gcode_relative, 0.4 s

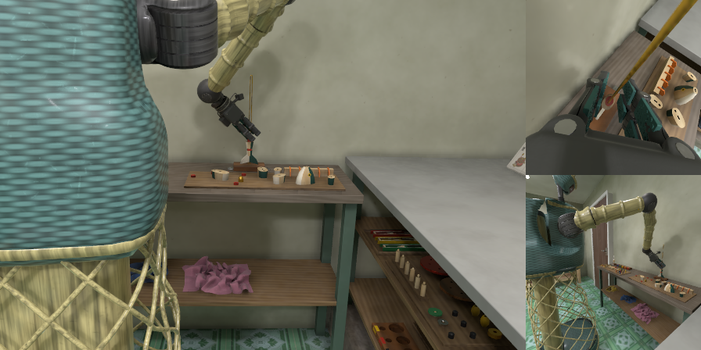R 857 -391 141, 26 -67 -69, -93 -36 -1, 27. Base. Camera -826 -316 463, 96 -7 -28, -6 -100 3

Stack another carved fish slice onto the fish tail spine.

G91 G1 X-7.7 Y21.2 Z6.2
